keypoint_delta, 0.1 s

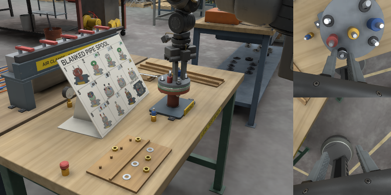R 552 223 1174, 0 100 0, 94 0 35, 57. L 124 386 1005, 0 100 0, 90 0 43, 22. Base. Camera 541, 0 42 91, 100 0 0

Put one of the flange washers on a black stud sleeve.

R500500500 L500510499496500498504500502 B500500500
